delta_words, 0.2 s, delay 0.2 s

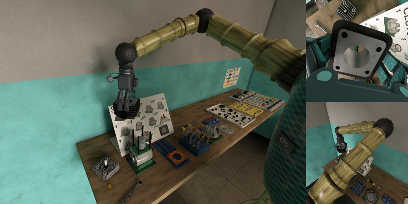R -111 300 622, -1 100 1, 14 0 99, 103. Base. Camera 642, 2 41 91, 100 -4 0

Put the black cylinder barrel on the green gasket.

R right 59 down 12 near 24 ccw 30 close 14 B500500500
